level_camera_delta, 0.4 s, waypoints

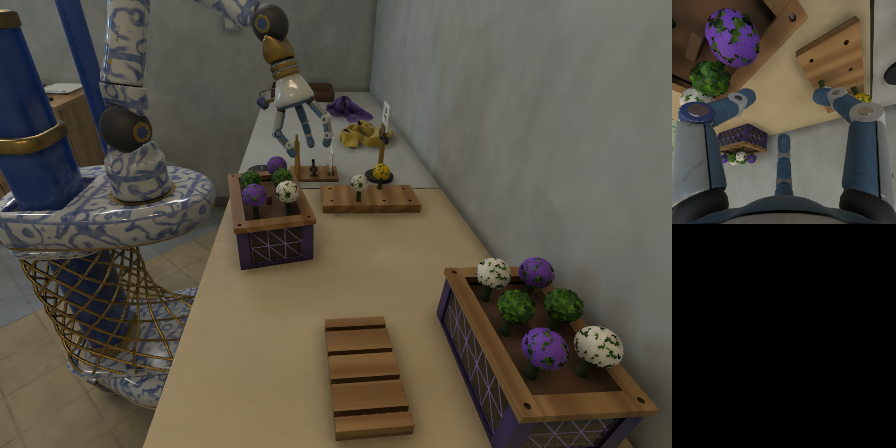R -50 281 778, 32 93 -18, 81 -18 55, 73, tips 0 -44 146, 39 22 147, -39 22 146. Base. Camera 1269, 2 54 84, 100 -4 0

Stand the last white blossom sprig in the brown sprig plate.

R597542558498536496501t500500500i500500500m500500500 B500500500
